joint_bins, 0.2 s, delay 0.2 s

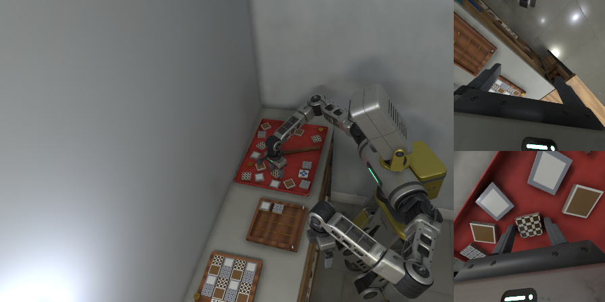R joints 66 74 -79 103 -99 79 1, 399 -387 18, 0 0 -100, 47 -89 0, 59. L joints 120 50 -92 103 -66 105 -125, 401 221 298, 0 0 -100, 0 100 0, 110. Torso joints 407. Base. Camera 649 830 1466, -2 -71 -71, -97 19 -16

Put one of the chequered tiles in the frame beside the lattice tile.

128 128 128 128 128 128 128 81 128 128 128 128 128 128 128 255 128 128 128 128
